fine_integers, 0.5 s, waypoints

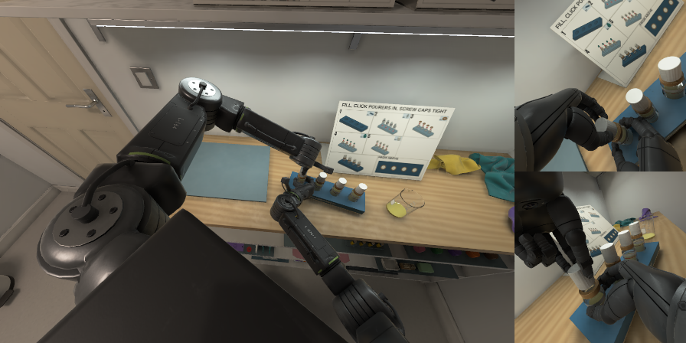R 545 133 907, 73 51 -45, 57 -82 0, 29, tips 12 17 104, 20 58 105, 5 59 105, -9 36 47, -18 35 43. L 550 136 965, -1 0 -100, -98 -19 1, 18, tips 13 -21 104, 20 -51 105, 4 -53 104, -9 -36 47, -18 -35 43. Base. Head 36 52. Camera 115 45 1478, 50 36 -79, 59 -81 0
54537,13327,90750,-23265,-7227,-14321,2891,1199,1677,10425,1984,5798,10500,543,5859,10530,-859,3551,4690,-1810,3464,4315,55049,13567,96491,24130,-20011,-100,1845,1326,-2095,10418,1953,-5098,10456,444,-5302,10390,-891,-3608,4672,-1828,-3497,4265,0,0,0,6262,9103

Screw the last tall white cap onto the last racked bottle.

54509,13358,90694,-23436,-7180,-14241,1401,1453,4691,9350,1811,4355,10038,501,4410,9901,-886,3484,4720,-1774,3464,4324,54936,13727,96334,12721,-28649,-57,373,1326,-4395,9618,1761,-4201,10158,458,-4126,9804,-817,-3546,4732,-1791,-3495,4267,27,-73,-7,6257,9102
